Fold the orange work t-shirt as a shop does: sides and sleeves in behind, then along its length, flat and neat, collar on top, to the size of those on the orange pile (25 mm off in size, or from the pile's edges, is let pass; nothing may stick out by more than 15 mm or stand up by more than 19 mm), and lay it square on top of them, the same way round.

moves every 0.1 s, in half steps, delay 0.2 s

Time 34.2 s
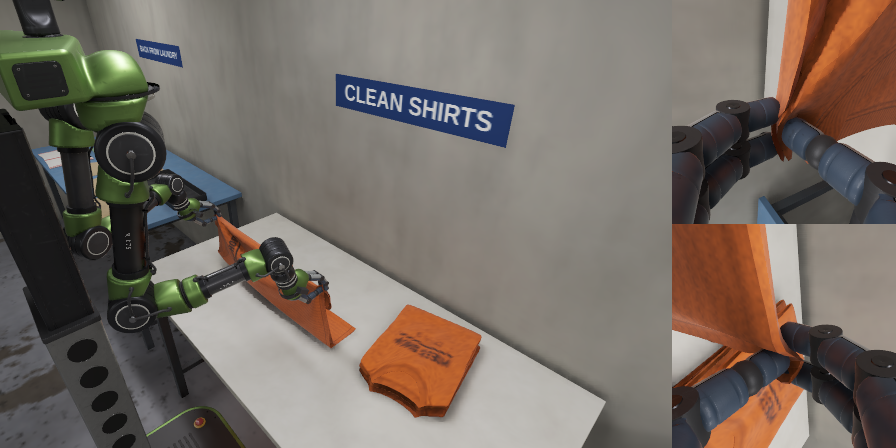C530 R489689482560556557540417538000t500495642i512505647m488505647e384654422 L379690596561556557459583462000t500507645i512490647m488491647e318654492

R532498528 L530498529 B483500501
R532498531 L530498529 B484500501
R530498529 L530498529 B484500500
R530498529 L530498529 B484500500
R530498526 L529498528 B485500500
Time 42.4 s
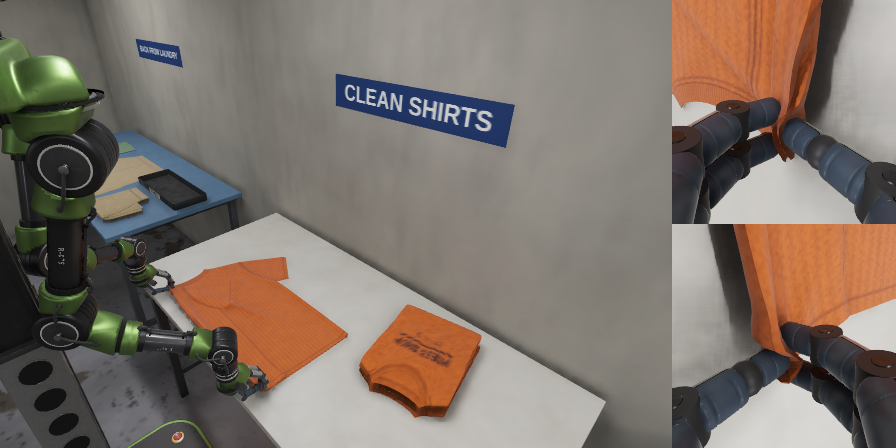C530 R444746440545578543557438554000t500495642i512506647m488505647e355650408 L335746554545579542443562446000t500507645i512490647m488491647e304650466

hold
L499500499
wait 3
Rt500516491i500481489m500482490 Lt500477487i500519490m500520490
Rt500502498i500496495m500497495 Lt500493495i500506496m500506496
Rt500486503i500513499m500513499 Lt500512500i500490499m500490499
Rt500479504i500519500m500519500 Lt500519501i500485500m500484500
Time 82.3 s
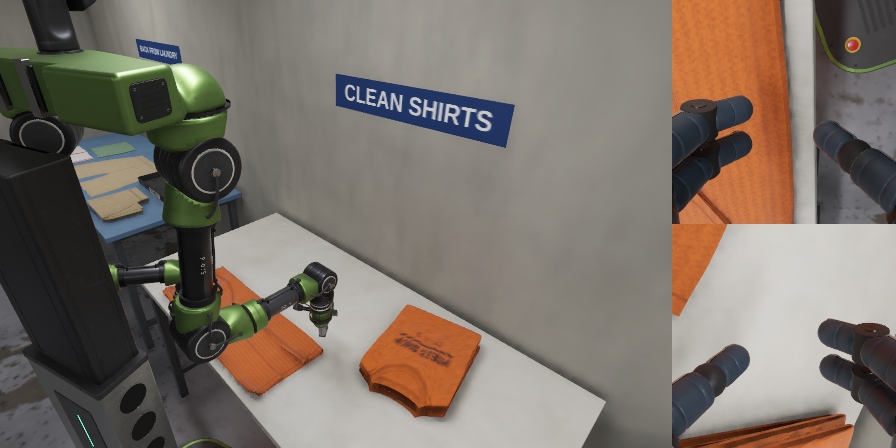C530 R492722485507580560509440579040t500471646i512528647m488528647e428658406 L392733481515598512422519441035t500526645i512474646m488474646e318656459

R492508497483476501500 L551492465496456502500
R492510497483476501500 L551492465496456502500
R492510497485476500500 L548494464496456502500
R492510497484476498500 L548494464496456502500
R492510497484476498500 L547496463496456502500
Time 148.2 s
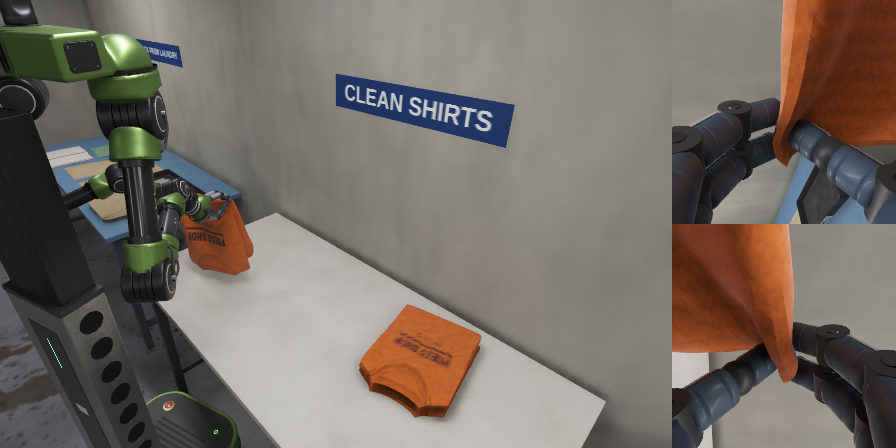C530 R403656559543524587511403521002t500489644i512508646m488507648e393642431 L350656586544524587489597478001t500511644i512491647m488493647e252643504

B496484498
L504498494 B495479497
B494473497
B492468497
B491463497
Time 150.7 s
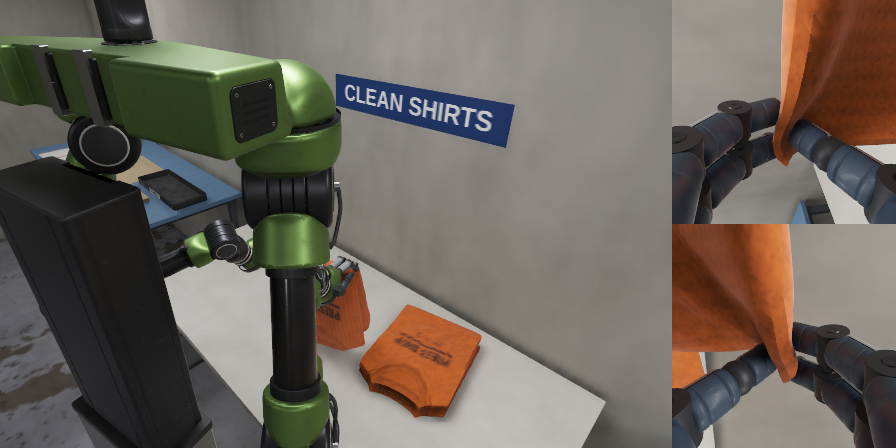C530 R515657453552524582513403520002t500489644i512508646m488507647e492642327 L465656485552524582487597480001t500511644i512491647m488493647e359643415

B486442494
B487445495
B488449495
B489453495
B490458495
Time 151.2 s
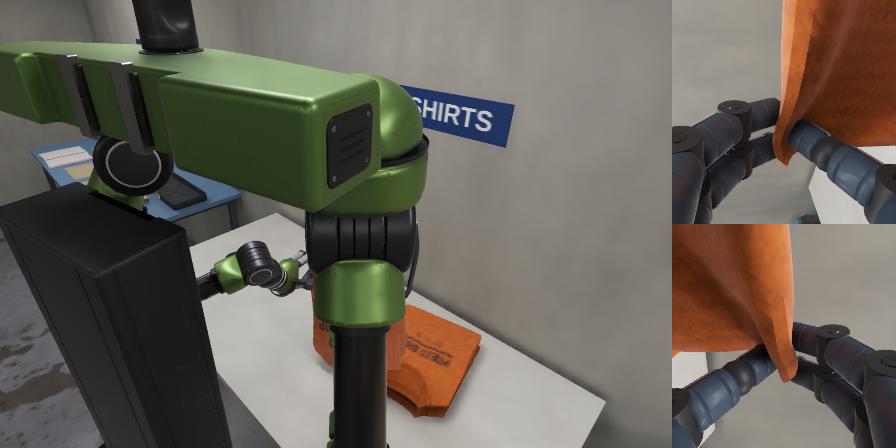C530 R538657428554524581514403520002t500489644i512508646m488507647e512642303 L489656462554524581487597480001t500511644i512491647m488493647e381643393

B490462496
B492467496
B493472497
B495477498
B496482498
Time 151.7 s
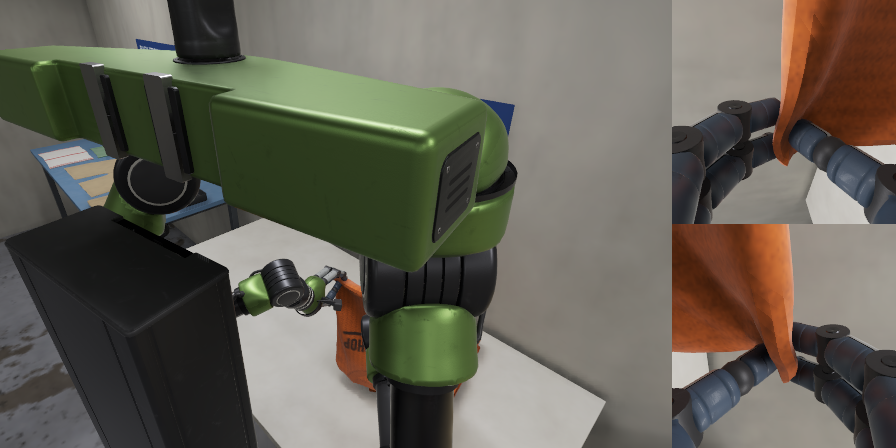C530 R553656412555524580514403519002t500489644i512508646m488507647e525642287 L504656446555524580486597480001t500511643i512491647m488493647e395643380

B497488498
B498494499
hold
hold
hold
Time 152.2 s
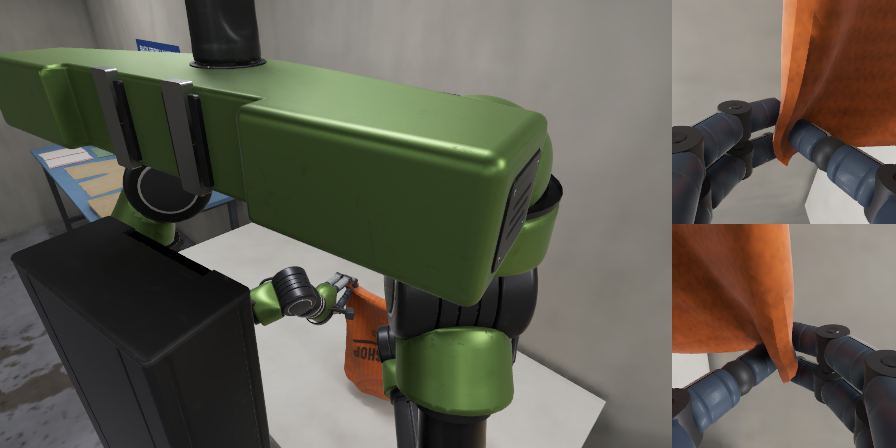C530 R557657407555524580514403519002t500489644i512508646m488507647e528642282 L508656442556524580486597480001t500511643i512491647m488493647e399643375

R500500500500502500500
hold
hold
hold
hold
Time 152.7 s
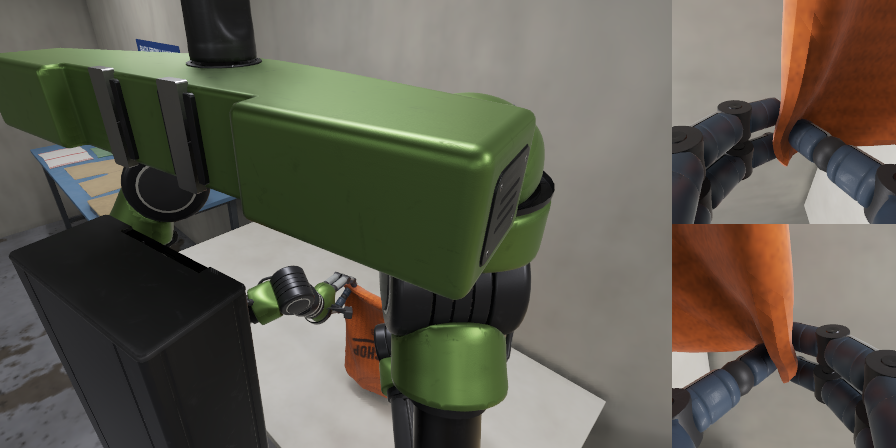C530 R557657408556524579514403520002t500489644i512508646m488507647e528642282 L508657442556524580486597480001t500511643i512491647m488493647e399643376

hold
hold
hold
hold
hold
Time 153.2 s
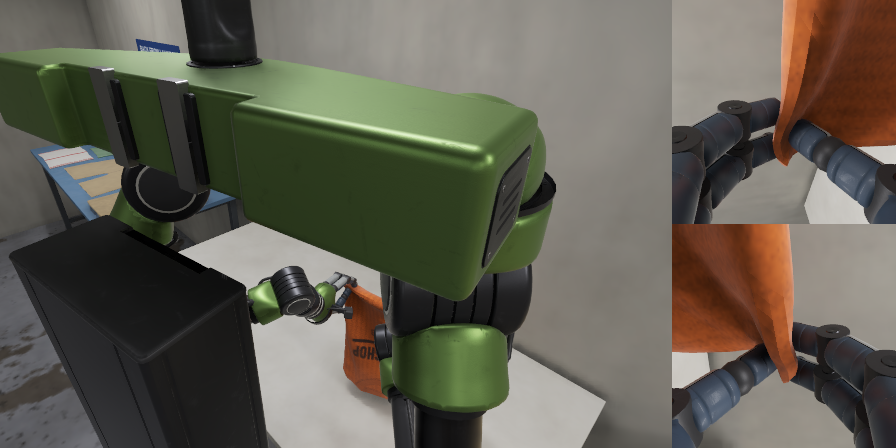C530 R557657408556524579514403520002t500489644i512508646m488507647e528642282 L508657442556524580486597480001t500511643i512491647m488493647e399643376

hold
hold
hold
R499502498 L499502498
R500504496 L501504497
R500508493498500501500 L503508493498500501500
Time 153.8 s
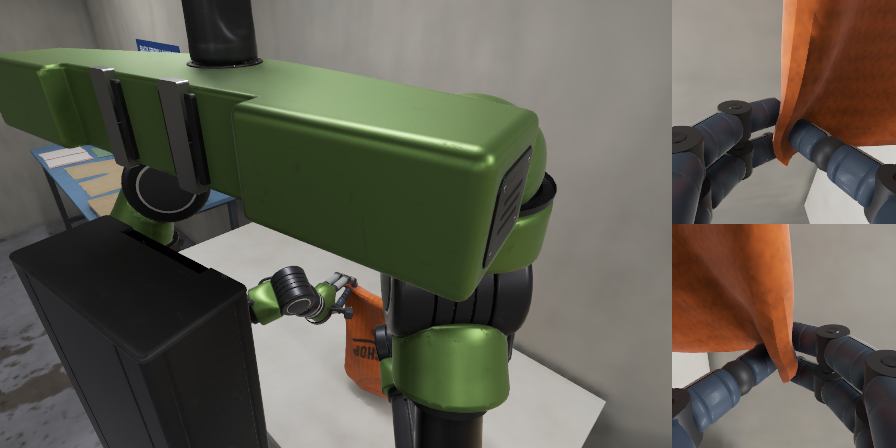C530 R557657408556524579514403520002t500489644i512508646m488507647e528642282 L508657442556524580486597480001t500511643i512491647m488493647e399643376

R503512489 L505512492497502502500
R504520488497502502500 L506520491
R504526488495502503500 L506526491495502503500
R505530490493502504500 L506532491496502505500
R505536492494500506500 L505536492494502506500
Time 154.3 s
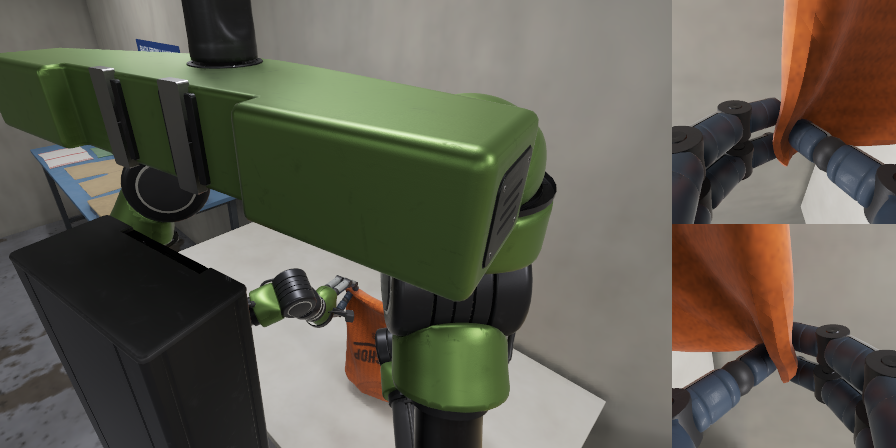C530 R557660406556526579515403521002t500489644i512508646m488507647e528642281 L509660441556526579485597479001t500511644i512491647m488493647e399643376

R506540499492500507500 L506540499492500507500
R506542506492500507500 L505544504491500505500
R509538511492500507500 L509540511491500505500
R512534516493500504500 L512536516491500505500
R515526521495500503500 L515526521
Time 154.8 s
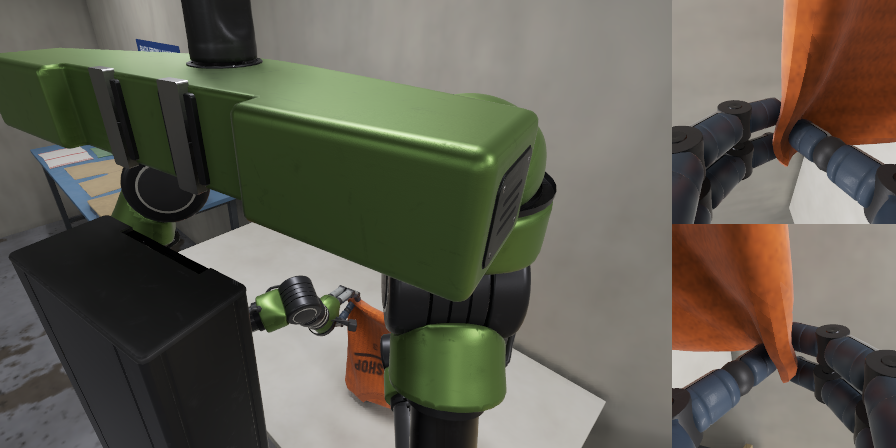C530 R558668406555532577519405526002t500489644i512508646m488507647e525642282 L510668441555532577481595474001t500511644i512491647m488493647e402644376

R518520526495500503500 L518520526495500503500
R521516531 L521514531
R525514534497500502500 L525512537497500502500
R527512537 L527512537
R528510539497500502500 L528512539498500504500
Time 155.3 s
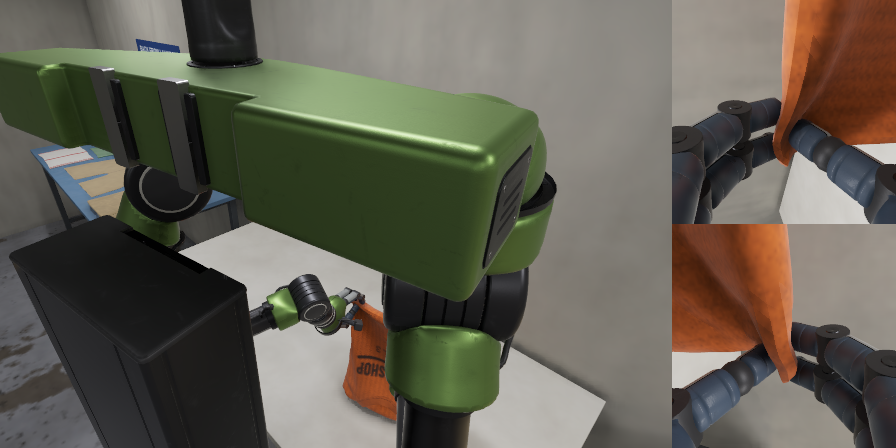C530 R562672412554536576521407529002t500489644i512508646m488507647e523645290 L514672446554536576480593471001t500511644i512491647m488493647e409647376

R527512537 L527512537
R526512536 L525512537
R525514534498500501500 L524514535498500501500
R522516533 L522514533
R522516533499500503500 L522516533497500502500
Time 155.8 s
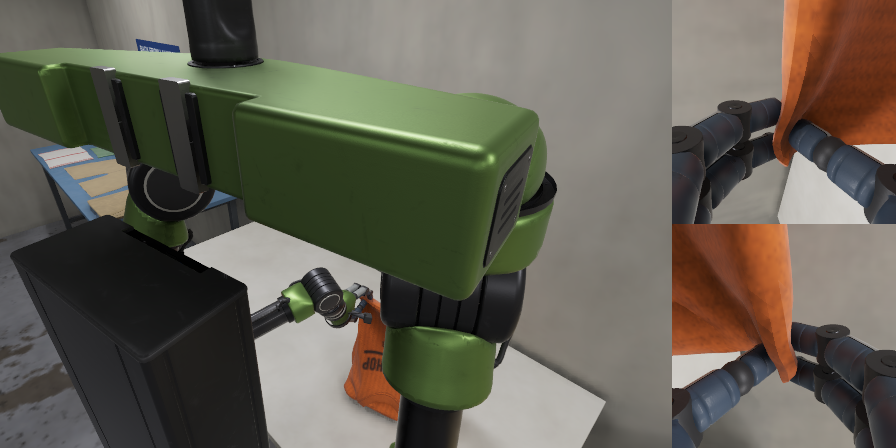C530 R568675419554538575522407531002t500489644i512508646m488507647e522649299 L520675454554538575478593470001t500511644i512491647m488493647e418650378

R522516533499500503500 L524516532
R524518532 L522518533
R524518532498500501500 L521520531498500501500
R521520531498500501500 L521520531
R521520531 L521520531498500501500
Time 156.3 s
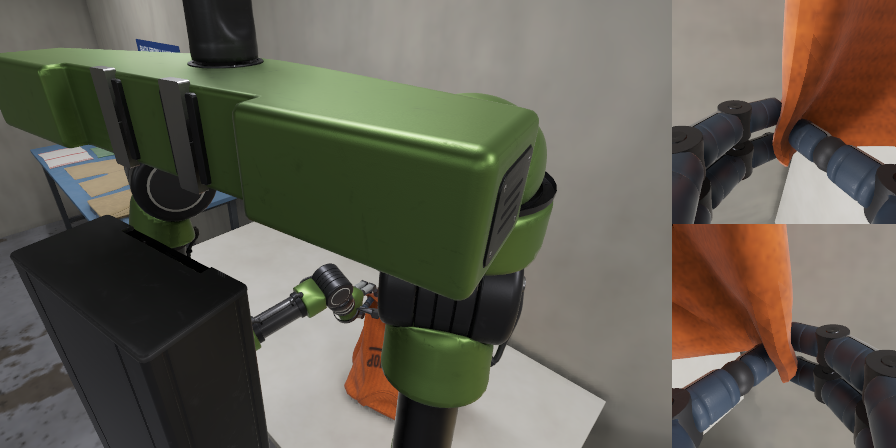C530 R573679426554539575523408532002t500489644i512508646m488507647e523651308 L525679461553539575477592468001t500511644i512491647m488493647e426651381

R520520530498500501500 L521520531
R522520529498500501500 L522520529
R522520529498500501500 L522520529498500501500
R522522529 L520522530
R520522530 L520522530
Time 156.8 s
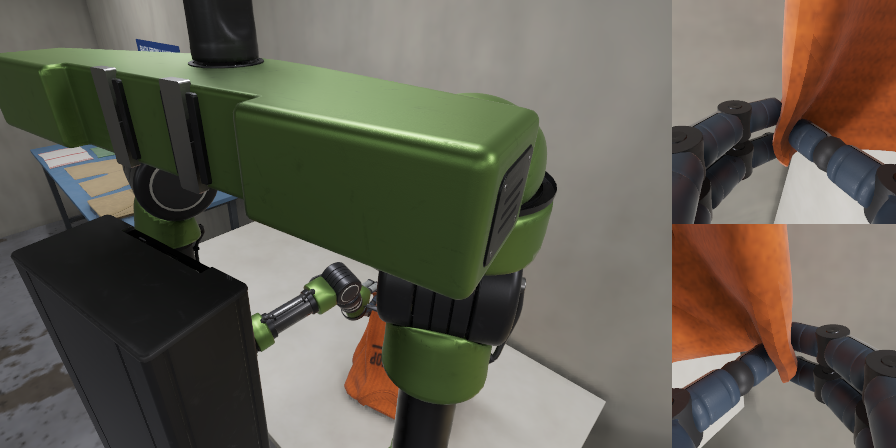C530 R578684433553540574523408533002t500489644i512508646m488507647e525652315 L530684468553540574477592467001t500511644i512491647m488493647e432652384

R520522530498500501500 L519522528
R520522530 L519522528
R519524528 L519524528498502501500
R519526528 L519526528
R520526525498500501500 L519526528
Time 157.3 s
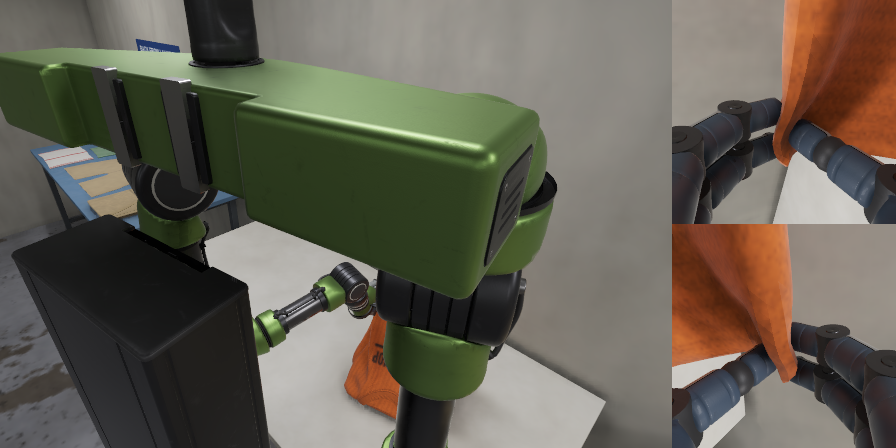C530 R582689439553541574524409534002t500489644i512508646m488507647e527652323 L534689474553541574476591466001t500511644i512491647m488493647e438652388

R521526527 L519526528
R518526526 L519526528
R517524525 L517524525
R515522521 L515522521498500501500
R513518518 L512518516
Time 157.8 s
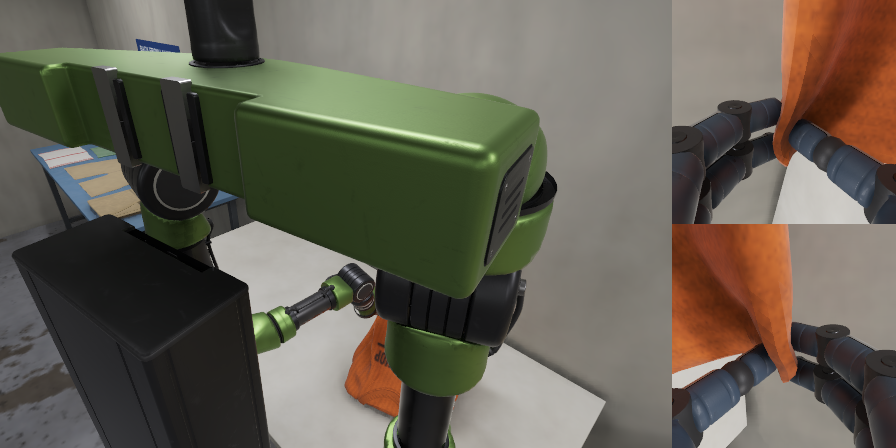C530 R587694445553542574524409534002t500489644i512508646m488507647e530652329 L539694480553542574476591466001t500511644i512491647m488493647e444652393

R510514513 L510514513
R505510509 L505510509
R503504505 L503506505
R501502502
L500500500
